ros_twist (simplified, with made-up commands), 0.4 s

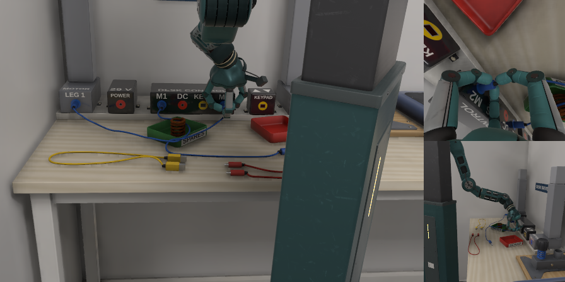R 264 -369 812, 12 -18 -98, 44 89 -11, 11, tips 0 -13 135, 11 6 135, -13 8 135. Base. Camera -233 637 1189, 43 -82 -38, -88 -48 4

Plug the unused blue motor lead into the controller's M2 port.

twist: {linear: {x: -0.029, y: 0.040, z: -0.028}, angular: {x: 0.03, y: 0.03, z: 0.04}}
gripper: {position: 0.007}
thumb: {thumb_x: 0.000, thumb_y: 0.000, thumb_z: 0.000}
index: {index_x: 0.000, index_y: 0.000, index_z: 0.000}
middle: {middle_x: 0.000, middle_y: 0.000, middle_z: 0.000}
cmd_vel: {linear: {x: 0.000, y: 0.000}, angular: {z: 0.000}}
